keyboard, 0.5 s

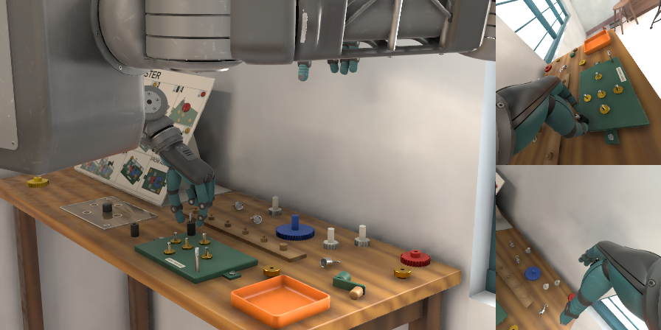R 118 144 1198, 0 100 0, 56 0 83, 96, tips 15 -12 123, 21 106 124, 4 106 125, -13 107 122. L -110 432 1313, 0 100 -1, -86 0 52, 15, tips 15 -26 124, 15 -68 125, 7 -44 71, -10 -40 65. Base. Camera 1278, 0 24 97, 100 1 0

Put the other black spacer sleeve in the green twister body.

L> a48 r48 s8 q5 index 0 -1 0 middle 0 0 2
